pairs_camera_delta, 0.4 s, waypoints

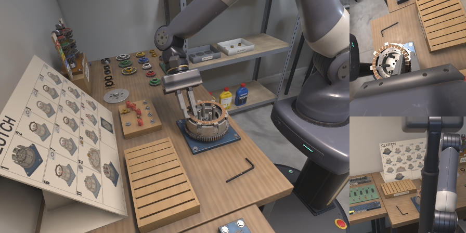R 44 -9 602, 27 96 0, -94 26 -20, 17. Base. Camera 1344, -8 -78 -63

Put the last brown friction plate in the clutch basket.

position x=+1 y=+3 z=+3 rotation rx=+0.0 ry=-0.3 rz=-0.3 grip=-17 | base forward=+0 left=+0 turn_left=+0.0
